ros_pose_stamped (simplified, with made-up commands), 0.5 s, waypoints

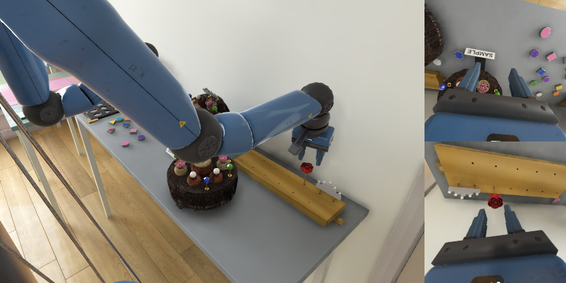R 673 -220 130, 32 12 -94, -36 93 0, 40. L 429 236 147, 7 0 -100, -5 100 0, 63. Camera 59 -595 620, 49 68 -54, 80 -59 -2
right_pose: {position: {x: 0.6731, y: -0.2195, z: 0.1304}, orientation: {x: -0.180, y: 0.969, z: 0.031, w: 0.169}}
right_gripper: {position: 0.0399}
left_pose: {position: {x: 0.4288, y: 0.2356, z: 0.1466}, orientation: {x: -0.027, y: 0.999, z: 0.001, w: 0.034}}
left_gripper: {position: 0.0633}

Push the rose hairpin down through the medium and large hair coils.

right_pose: {position: {x: 0.6732, y: -0.2183, z: 0.1274}, orientation: {x: -0.182, y: 0.968, z: 0.030, w: 0.171}}
left_pose: {position: {x: 0.4286, y: 0.2355, z: 0.1472}, orientation: {x: -0.030, y: 0.999, z: 0.002, w: 0.031}}
